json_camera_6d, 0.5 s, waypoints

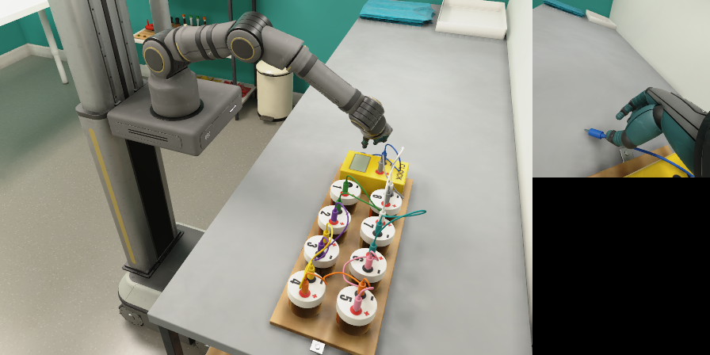R 290 -94 1160, -16 49 85, 90 -28 33, 13, tips 12 21 104, 13 57 105, 5 36 63. Base. Camera 730, -1 -78 -63
{"arm": {"position": [0.290, -0.094, 1.160], "rotation": [-0.398, -0.825, 0.401, 0.903, -0.276, 0.329], "gripper": 0.013, "thumb": [0.012, 0.021, 0.104], "index": [0.013, 0.057, 0.105], "middle": [0.005, 0.036, 0.063]}, "base": [0.000, 0.000, 0.000]}

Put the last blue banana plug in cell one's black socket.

{"arm": {"position": [0.279, -0.067, 1.201], "rotation": [-0.412, -0.802, 0.433, 0.899, -0.282, 0.335], "gripper": 0.013, "thumb": [0.013, 0.022, 0.104], "index": [0.013, 0.057, 0.105], "middle": [0.005, 0.036, 0.063]}, "base": [0.000, 0.000, 0.000]}
